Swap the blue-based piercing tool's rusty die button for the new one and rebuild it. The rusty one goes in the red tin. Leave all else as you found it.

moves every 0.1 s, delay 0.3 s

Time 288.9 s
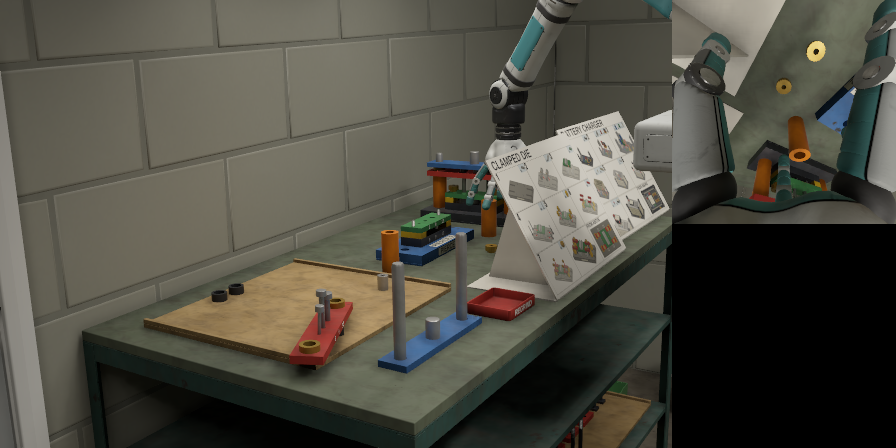C514 R593611741500600500441500581158t500410647i611464631m553572647r448572647l389464630e628474681

R488497499501498500500t500507500m494492499r506492499
R485496499500498500500t500505500m495492499r506492499
R483496499500497500500t500504500m495492500r506492500
R480495499500497500500t500505500m494492500r506491500
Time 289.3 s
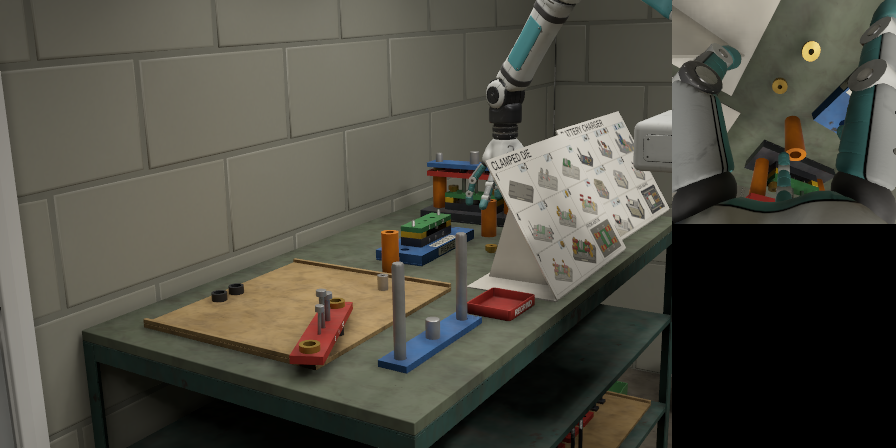C514 R591611741500600500440500580143t500423647i609465633m547565647r453565647l387463629e627474680

R477494498500496500500t500506500m493491500r506491500
R475494498500495500500t500507500m493491500r507491500
R474494499500494500500t500507500m493491500r507491500
R473494500500494501500t500507500m493491500r507491500
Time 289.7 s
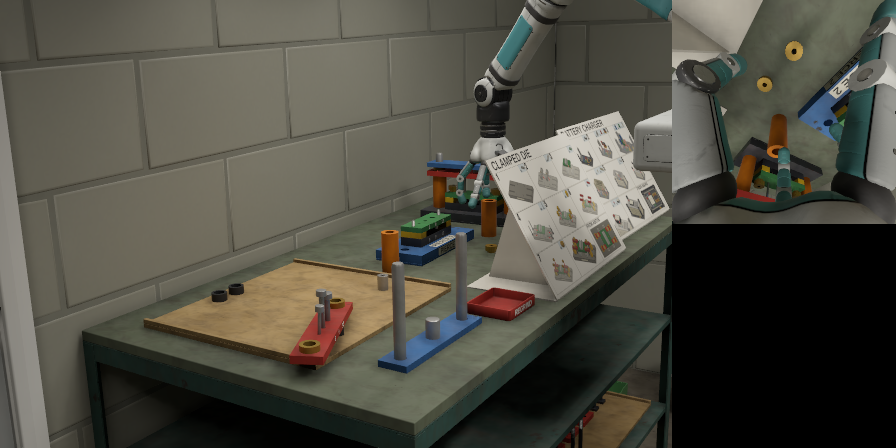C514 R583609741500600500437500578122t500430647i609465633m541555647r460555646l387463629e623476679

R473494499500494501500t500508500m493491500r507490500
R473493498500494500500t500508500m497496500r503496500
R472493499500493500500t500508500m497496500r503496500
R473494499500494501500t500509500m498497500r502497500
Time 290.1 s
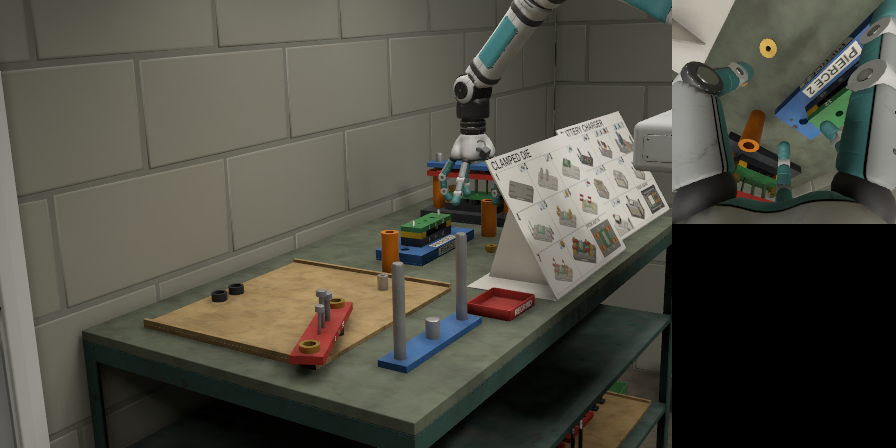C514 R571607740500600500431500572098t500438647i609465633m532545647r468544646l387463629e618479678

R473494499500494501500t500505500m498497500
R473495499501494500500t500505500
R474497499501495500500i504499496m499498500r501498500l501500501
R478503498500496500500t500507499i502499498m496494499r504494499l503501503
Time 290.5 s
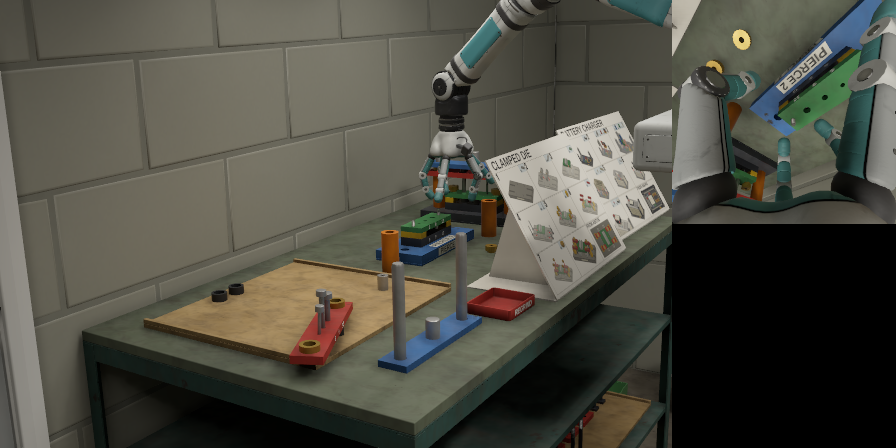C514 R559605740500600500424500565082t500448647i609465633m528539647r472538646l387463629e613483676

R483509499500496501500t500502500i504499496m500499500r499500500l501500500
R489513499500497501500m501501500r499501500
R494514500500498500500i504499496l498500498
R498513500l498500498
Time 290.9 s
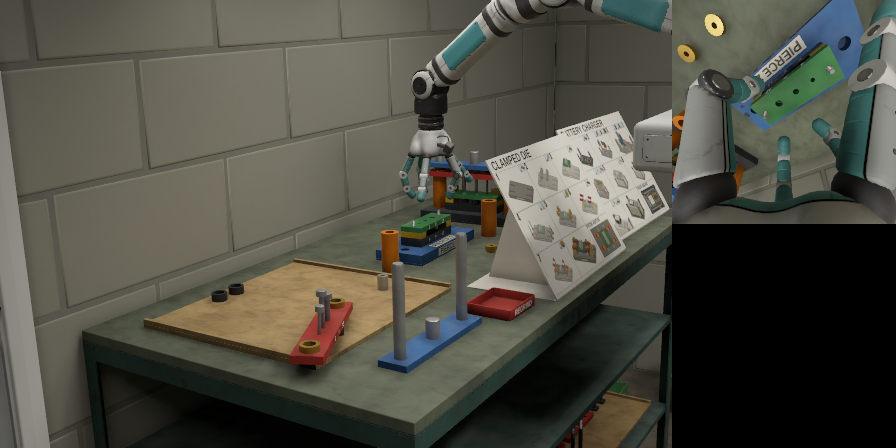C514 R547604740500600501419500559073t500454647i609465633m526536647r474535646l388463629e608490676

R500511500500499501500r500501500
R501508500
R501505500l498499498
hold
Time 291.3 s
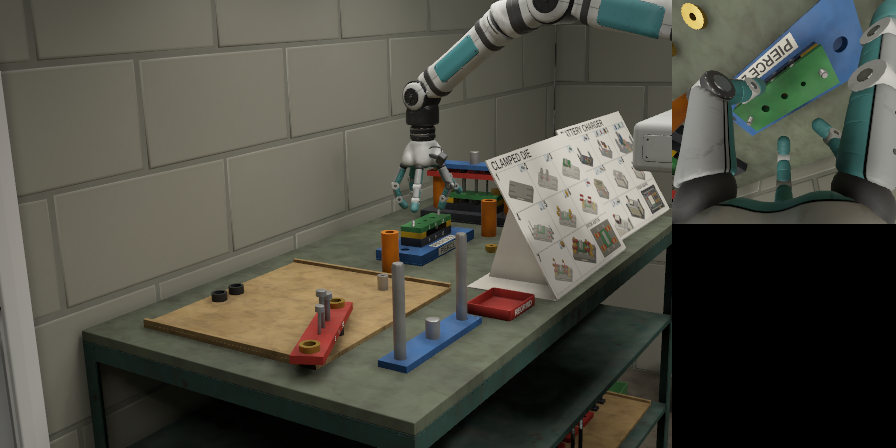C514 R543611740501600500417500556074t500455647i609465633m527536647r473536646l391465632e606497676

hold
R502499499l496499496
hold
R501500500
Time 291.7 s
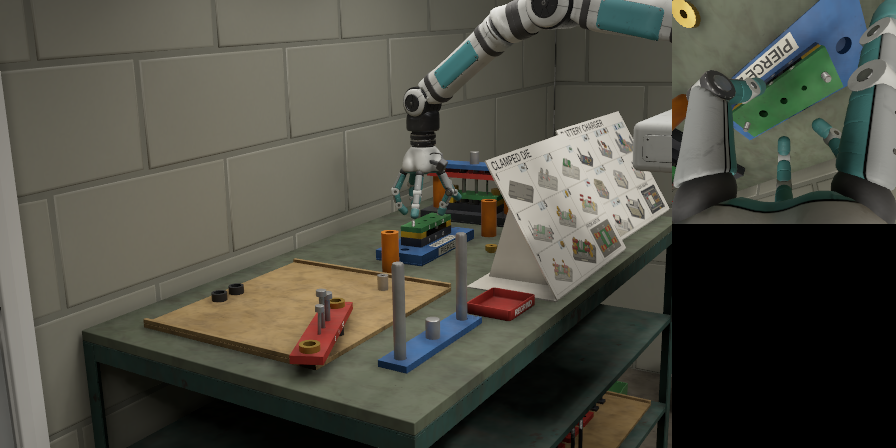C514 R543613740500600500417500556075t500455647i608465633m527537647r474536646l392465634e605499677

R501504500l494498494
R502508500500500499500
R502511500
R502512499l496499496
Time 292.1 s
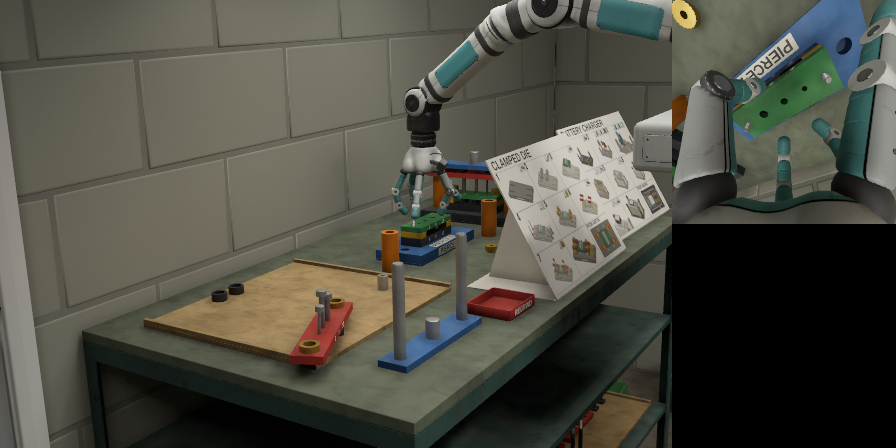C514 R543614740500600500417500556075t500455647i608465633m527537647r474536646l392465634e605499677

R502511499l496499496
R501508500
hold
R501501499l496498496
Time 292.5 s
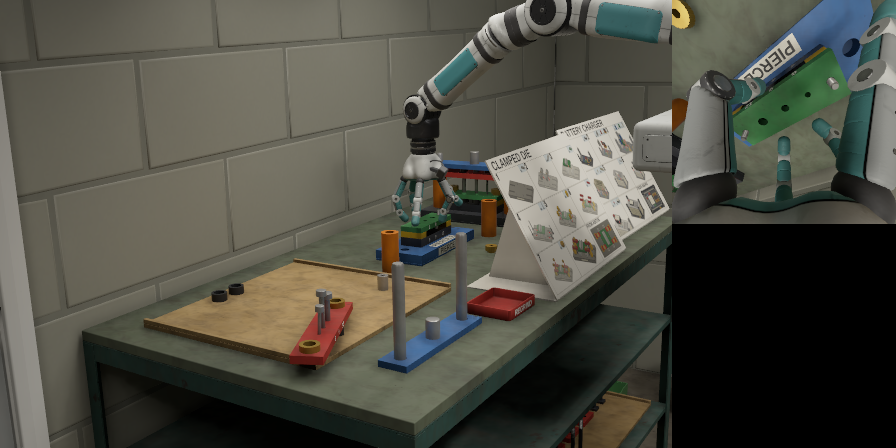C514 R544618740501600500417501556075t500455647i608465633m527537647r474536646l390465632e605502677

hold
hold
Rt500502500m499499500r501499500l499500499
Rt500505500m497496500r503496500
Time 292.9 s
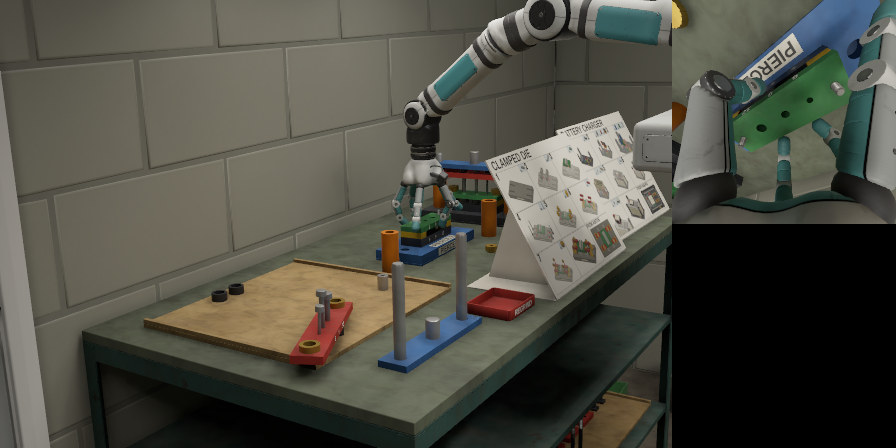C514 R544621740501600500417500556075t500455647i608465633m527537647r474536646l389464631e604504677

Rt500509500m495493500r505493500
Rt500510500m494491500r506492500
Rt500511500m493491500r506491500
Rt500503498m499498499r501499499
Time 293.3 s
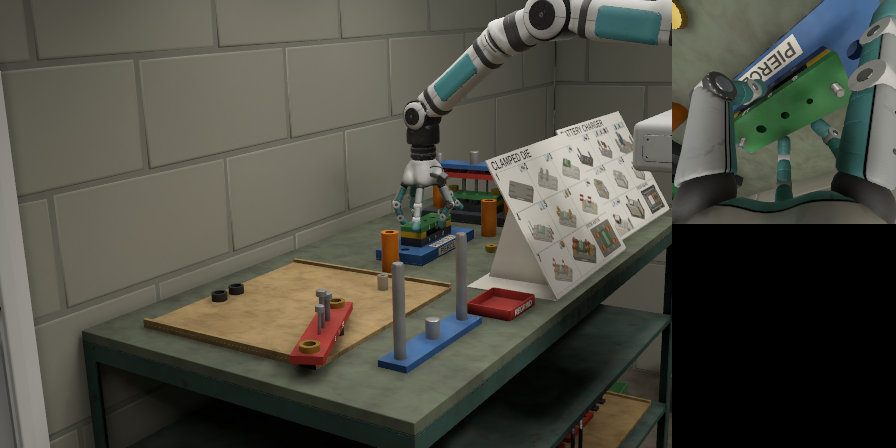C514 R544621739501600500417500556069t500458647i608465633m525534647r475534646l389464631e604504677

Rt500517492i502499498m492489494r507489494l501500500
Rt500529483i499500501m486479487r514479487l503501503
R501498500t500534479i496501503m483475484r517475485l505502505
Rt500533480i495502504m487475486r514475486l505502504
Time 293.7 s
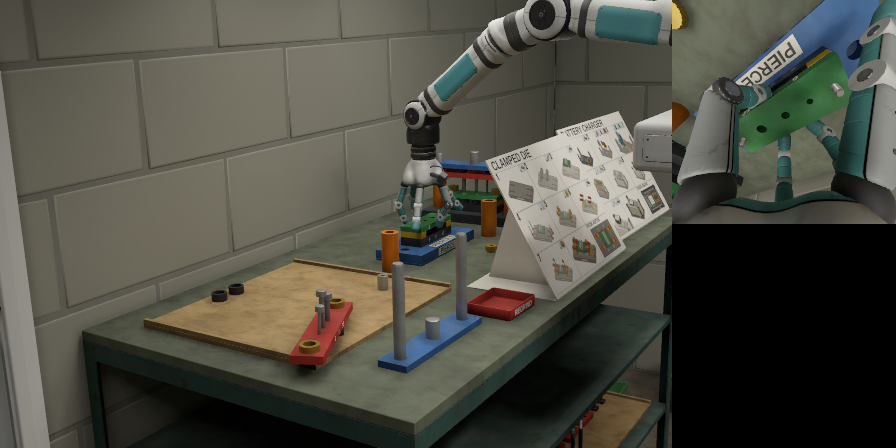C514 R544621739501600500417500556057t500463647i608465633m521530647r479530647l389464631e604504677

Rt500534480i495502504m489473487r511474487l506502504
Ri494502504m490473487r510473487l504501503
Rr509473487
Ri496501502m491472486
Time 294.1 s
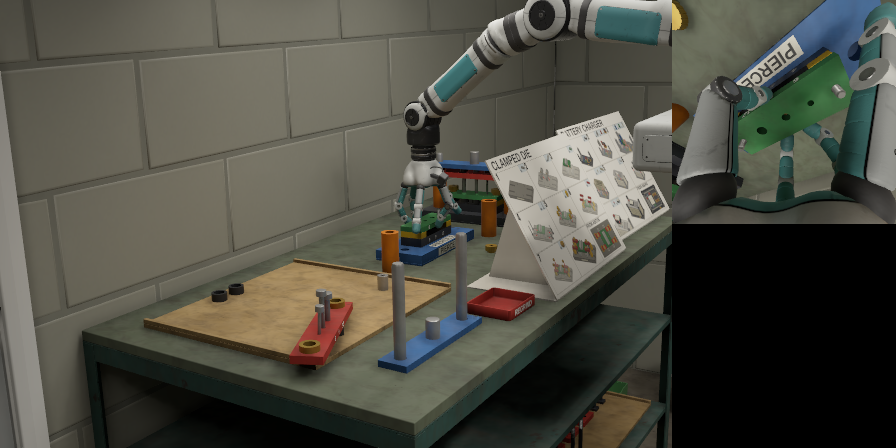C514 R544621739501600500417501556051t500466645i604466637m516529644r484529644l397467638e604504677

Ri495501503r508472487l499500499
R501496500i495502503m492472487
R501490500
R501482500
R501472500i497501501m493471487r507472487l497499498
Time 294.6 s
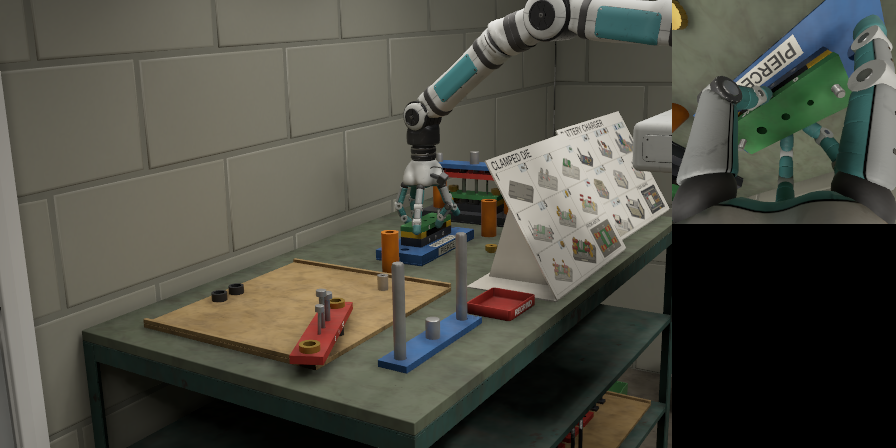C514 R544621739501600500417500556051t500466645i597468641m516529645r484529644l400468640e604504677

R502467498
R505469490i497501501m494471487r506471487
R509474481
R513487474i498500501m495471486r505471487
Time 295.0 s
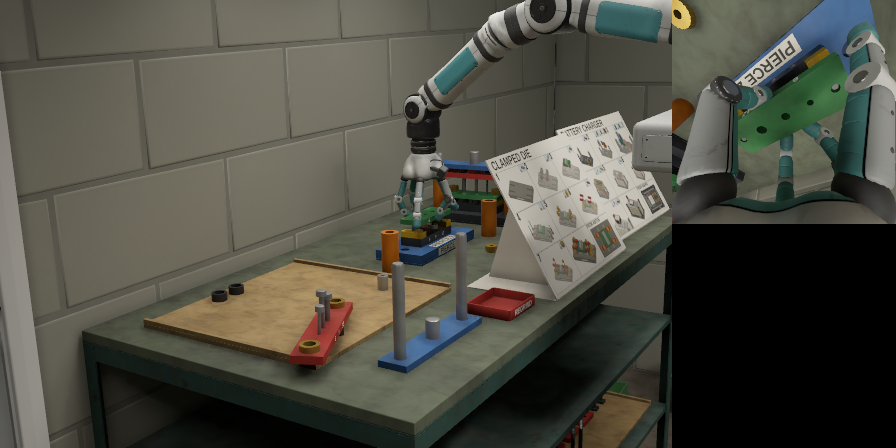C514 R544616740500600500417500556051t500465645i593470644m516528645r484529645l404469643e605500677

R515502470500501500500
R515511469
R515512470m496471487r504471487
R515512470
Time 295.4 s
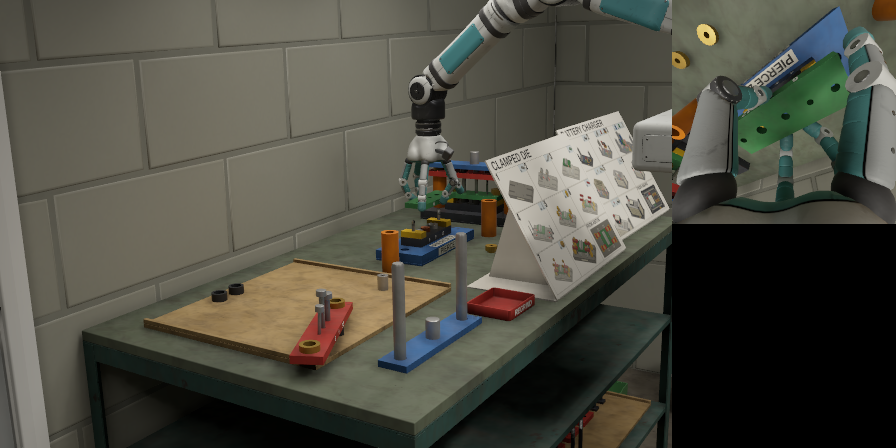C514 R547606733500600501417500556051t500465645i590471645m517528645r484528645l402469642e607486673

R515511470499501499500m497471487r503471487
R515511470
R515512470500501500500m498471487r502471487
R514517473
